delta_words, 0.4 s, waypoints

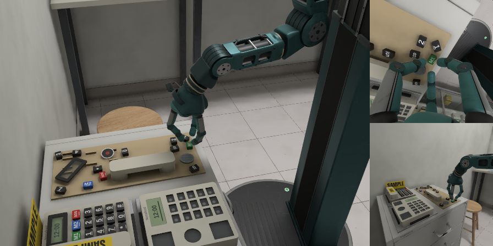R 10 647 837, 0 100 0, 99 0 13, 27, tips 0 -22 153, 19 11 153, -19 11 153. Base. Camera 696, 0 58 81, 100 0 0

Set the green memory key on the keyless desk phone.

R right 4 down 27 away 4t500499499i500500500m500500500
